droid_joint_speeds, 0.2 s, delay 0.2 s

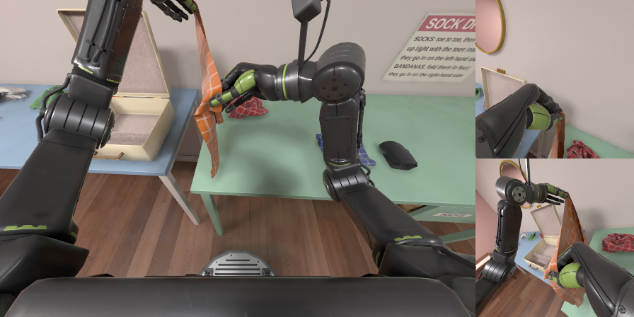R joints 55 13 -24 124 62 -86 80, 403 49 532, -21 86 -47, 97 25 1, 0, tips 14 42 125, 21 51 126, 5 50 125, -12 46 122, -28 49 110. L joints 87 18 -40 75 26 -79 82, 708 132 631, 61 -47 -64, -74 -62 -25, 0, tips 17 -42 125, 22 -54 127, 7 -46 125, -13 -47 121, -28 -49 110. Torso joints 397. Base. Head 0 52. Camera 99 0 721, 61 0 -79, 0 -100 0

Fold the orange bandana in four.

[0.38, -0.06, -0.08, -0.11, 0.01, -0.03, 0.32, 1.00, 0.000, 0.000, 0.000, 0.000, 0.000, 0.000, 0.000, 0.000, 0.000, 0.000, 0.000, 0.000, 0.000, 0.000, 0.000, 0.03, -0.08, 0.09, -0.24, 0.05, -0.12, 0.20, 1.00, 0.000, 0.000, 0.000, 0.000, 0.000, 0.000, 0.000, 0.000, 0.000, 0.000, 0.000, 0.000, 0.000, 0.000, 0.000, 0.002, 0.000, 0.000, 0.00, 0.00, 0.00]
